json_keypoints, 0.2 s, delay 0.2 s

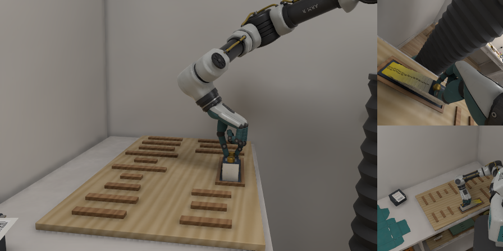R 203 -449 87, -1 1 -100, -56 83 2, 5, tips 12 32 125, 19 60 126, 6 44 71, -10 40 63, -21 40 57. Base. Camera 970 73 341, -73 -65 -20, -67 74 2
{"arm": {"points": [203.8, -450.6, 207.0, 209.8, -459.1, 86.8, 195.9, -438.5, 87.2], "thumb": [11.5, 31.8, 125.2], "index": [18.5, 59.6, 125.8], "middle": [6.2, 43.6, 70.8], "ring": [-9.7, 40.3, 63.4], "little": [-21.0, 39.8, 56.6]}, "base": [0.0, 0.0, 0.000]}

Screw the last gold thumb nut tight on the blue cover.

{"arm": {"points": [204.1, -450.7, 206.8, 211.2, -461.0, 86.6, 195.1, -437.0, 87.0], "thumb": [16.3, 27.5, 124.9], "index": [14.9, 65.0, 125.8], "middle": [6.2, 43.5, 69.9], "ring": [-9.7, 40.4, 63.3], "little": [-20.7, 39.8, 56.7]}}
